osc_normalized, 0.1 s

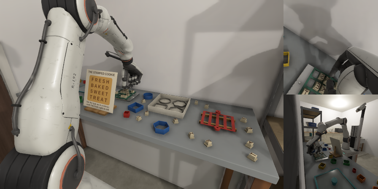R 699 232 853, -20 8 -98, 98 2 -20, 3, tips 25 49 155, 26 83 157, 9 64 89, -14 61 79, -31 60 72. Base. Camera -25 -268 1189, 81 44 -39, 47 -88 -2

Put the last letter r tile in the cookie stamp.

[-0.025, -0.043, 0.045, -0.005, -0.014, -0.139, 0.89, 0.000, 0.000, 0.000, 0.000, 0.000, 0.000, 0.000, -0.006, 0.025, 0.000, -0.013, 0.044, 0.006, -0.013, 0.037, 0.000, 0.000, 0.000]
